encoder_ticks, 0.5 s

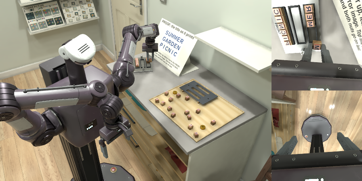R joints 160 21 -114 125 -51 54 -160, 305 -30 230, 0 0 -100, 0 -100 0, 110. L joints 48 133 -123 54 -43 58 -24, -208 748 79, 0 0 -100, 79 61 0, 23. Torso joints 624. Base. Camera 827 -408 1004, -57 55 -62, 72 70 -4
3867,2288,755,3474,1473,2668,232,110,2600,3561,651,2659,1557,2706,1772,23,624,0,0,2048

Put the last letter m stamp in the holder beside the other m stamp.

3867,2288,755,3475,1472,2668,232,110,2672,3505,541,2510,1558,2778,1835,15,624,0,0,2048
